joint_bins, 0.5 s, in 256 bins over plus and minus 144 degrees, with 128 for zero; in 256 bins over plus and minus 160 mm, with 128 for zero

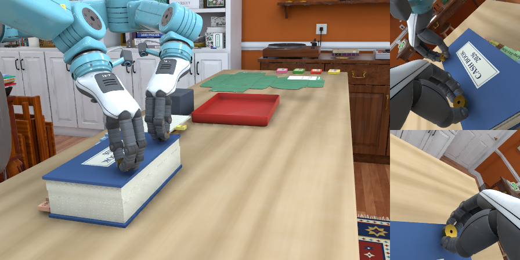R joints 120 10 -118 92 75 -82 119, 567 -78 90, 0 0 -100, 81 -59 0, 18, tips 16 31 124, 24 64 125, 6 63 125. L joints 104 30 -98 76 121 -58 -48, 566 83 92, 0 0 -100, -9 100 0, 18, tips 14 -30 124, 25 -63 125, 6 -63 125. Torso joints 251. Base. Camera 865 -625 309, -30 91 -27, 95 31 -2

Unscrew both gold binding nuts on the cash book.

129 139 127 137 120 148 102 8 128 128 128 128 128 128 128 128 128 141 129 110 145 102 146 187 8 128 128 128 127 129 128 128 129 128 128 128 128 128
